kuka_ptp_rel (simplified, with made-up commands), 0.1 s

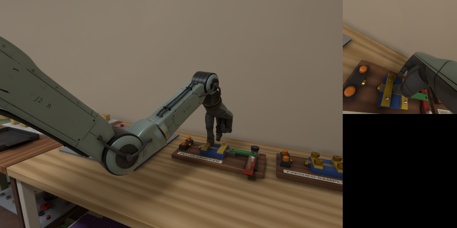R joints 23 38 83 4 -84 -6, 748 -250 69, 0 0 -100, 96 -27 0, 15, tips 20 33 149, 21 81 150, 8 52 89, -13 48 79. Torso joints 577. Base. Camera -17 -432 362, 87 43 -24, 44 -90 0

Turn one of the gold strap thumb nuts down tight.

PTP_REL {A1 -0.88, A2 -0.08, A3 0.13, A4 -0.48, A5 -0.02, A6 0.81}
GRIP(14.4)
